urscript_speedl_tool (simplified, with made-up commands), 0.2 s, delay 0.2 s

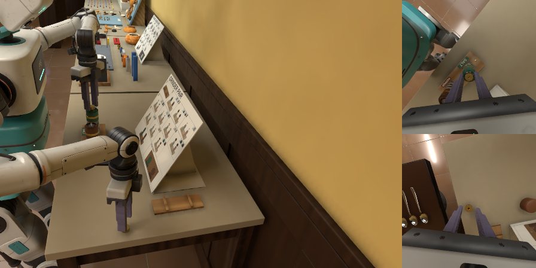R -142 650 586, 0 100 0, 6 0 100, 40. L -377 549 1065, -1 100 0, 39 0 92, 33. Base. Camera 693, 6 51 86, 99 -11 0

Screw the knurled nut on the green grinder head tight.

right: speedl(in_tool([0.000, 0.000, 0.000, 0.00, 0.00, 0.00]), a=5)
right: rq_move(175)
left: speedl(in_tool([0.000, 0.000, 0.000, 0.01, 0.00, -1.36]), a=5)
left: rq_move(224)
set_base([0.000, 0.000, 0.00])
